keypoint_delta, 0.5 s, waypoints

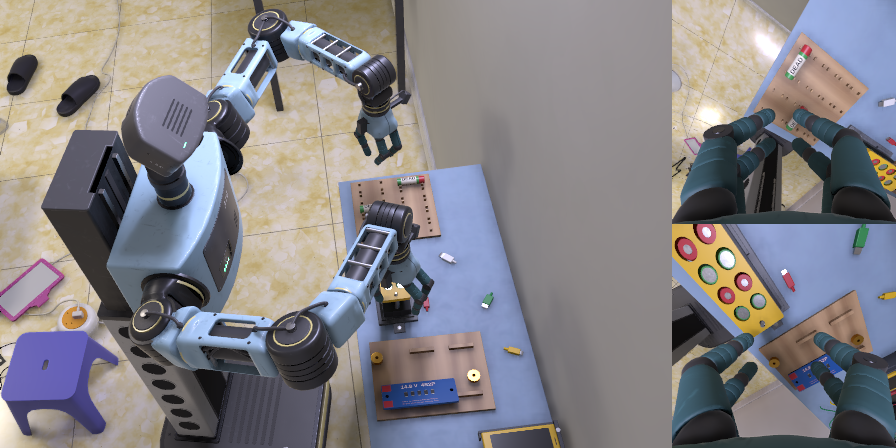R 12 1285 782, 7 99 -9, 88 -10 -47, 62, tips 19 -39 131, 19 39 131, -19 39 131, -19 -39 131. L -18 1260 1146, 0 100 -1, 62 -1 -79, 17, tips 19 17 131, 19 -17 131, -19 -17 130, -19 17 131. Base. Camera 1411, -7 80 60, 100 9 0

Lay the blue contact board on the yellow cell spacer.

R521522396537506505455482426t500500500i500500500m500500500r500500500 L501500500496499502502499495t500500500i500499500m500501500r500499500 B500500500
